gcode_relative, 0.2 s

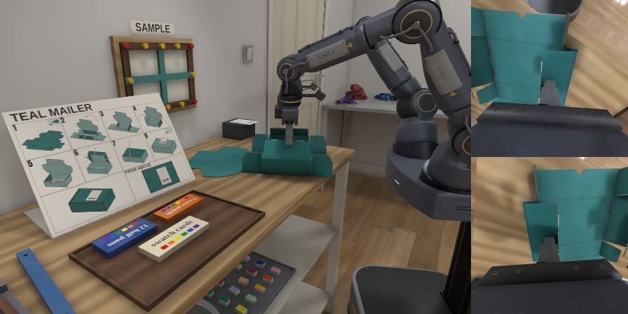R 534 -102 114, 0 15 -99, -2 99 15, 0. L 530 112 114, 0 -15 -99, -1 99 -15, 0. Base. Camera 520 1066 380, 18 -93 -32, -98 -18 -2

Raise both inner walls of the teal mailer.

T1 G91 G1 X0.3 Y17.6 Z-11.6 A2.0 B-0.1 C-0.2 S0.3
T2 G91 G1 X0.6 Y-16.9 Z-11.5 A-1.8 B-0.1 C-0.1 S0.0
